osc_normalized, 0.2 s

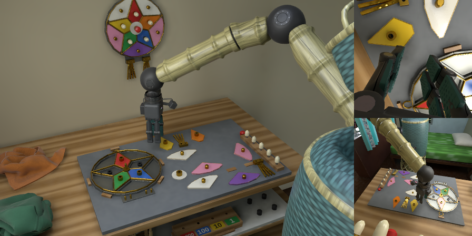R 832 45 870, 0 1 -100, -71 70 1, 40. Camera -221 667 1626, 72 -49 -49, -58 -81 -3

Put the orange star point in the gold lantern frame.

[-0.017, -0.283, -0.003, -0.003, 0.005, 0.049, 0.29]
